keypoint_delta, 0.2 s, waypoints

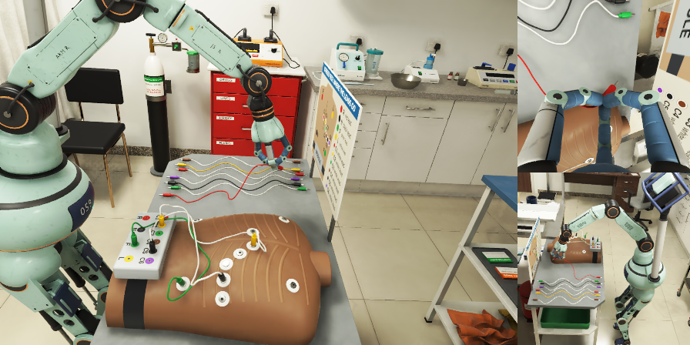R 79 479 863, 29 96 -5, 78 -26 -56, 1, tips 0 -9 132, 6 3 130, -7 6 133. Base. Camera 631, 3 50 86, 100 -6 0

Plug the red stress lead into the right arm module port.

R473477483474503470469506479t500508495i493496495m511492491 B500500500
